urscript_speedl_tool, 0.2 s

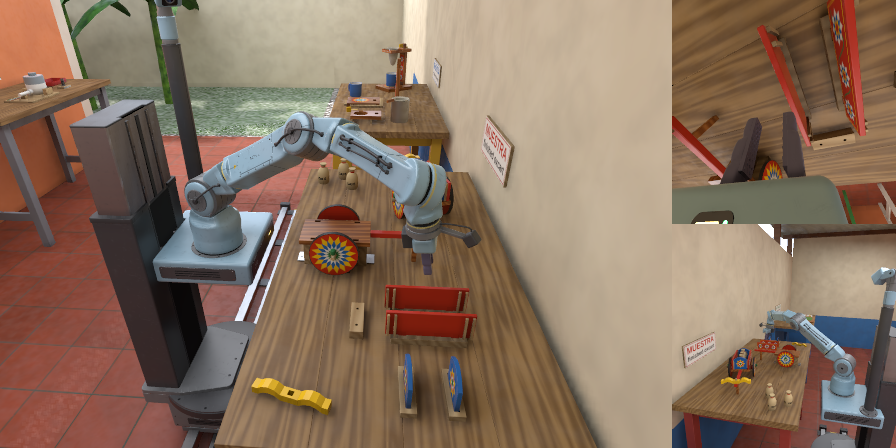R 183 515 717, 18 98 4, -26 8 -96, 26. Base. Camera 637, -1 50 87, 100 1 0

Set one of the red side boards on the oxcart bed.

speedl(in_tool([0.086, 0.030, 0.068, -0.18, 0.09, -0.65]), a=5)
rq_move(162)
set_base([0.000, 0.000, 0.00])
